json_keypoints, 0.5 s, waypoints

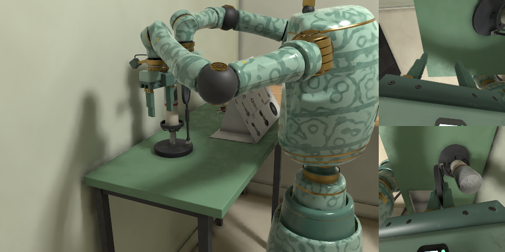R 469 78 242, 0 -1 -100, 100 2 0, 7. L 487 291 222, 1 0 -100, -47 -88 -1, 62. Base. Camera 124 1265 528, 26 -91 -33, -96 -26 -3
{"right": {"points": [469.4, 79.3, 362.0, 455.5, 78.1, 242.1, 482.5, 78.8, 242.0]}, "left": {"points": [486.2, 290.5, 341.6, 467.9, 254.9, 221.3, 506.1, 327.2, 221.9]}, "base": [0.0, 0.0, 0.000]}

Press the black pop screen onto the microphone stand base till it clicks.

{"right": {"points": [469.8, 78.7, 357.4, 459.5, 77.6, 237.5, 479.5, 78.1, 237.4]}, "left": {"points": [486.3, 290.5, 341.5, 467.9, 254.9, 221.2, 506.1, 327.2, 221.8]}, "base": [-0.1, -0.1, 0.000]}
